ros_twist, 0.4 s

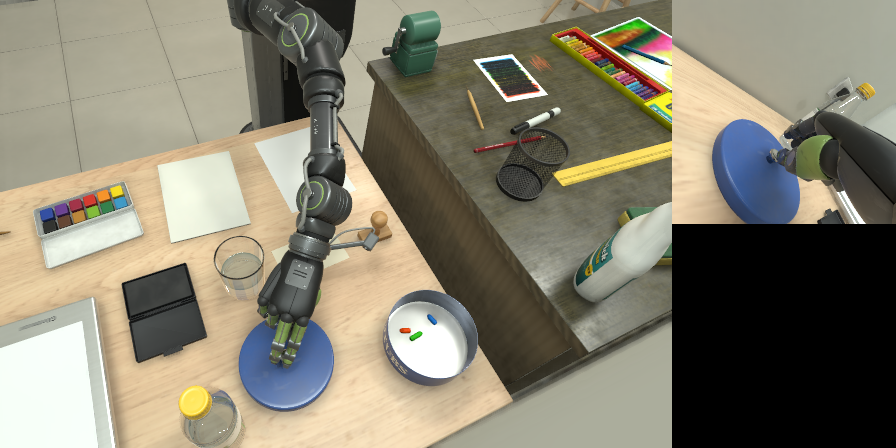R 726 -313 46, 24 -30 -92, 73 -58 37, 22, tips 20 59 107, 25 98 110, 6 97 114, -12 47 55, -25 46 51. Camera 941 -386 688, -49 29 -82, 41 91 8

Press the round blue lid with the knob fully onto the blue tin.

twist: {linear: {x: 0.001, y: 0.001, z: -0.043}, angular: {x: 0.00, y: 0.00, z: 0.00}}
gripper: {position: 0.023}
thumb: {thumb_x: 0.000, thumb_y: 0.000, thumb_z: 0.000}
index: {index_x: 0.000, index_y: 0.005, index_z: -0.001}
middle: {middle_x: 0.000, middle_y: 0.004, middle_z: 0.001}
ring: {ring_x: 0.000, ring_y: 0.000, ring_z: 0.000}
little: {little_x: 0.000, little_y: 0.000, little_z: 0.000}
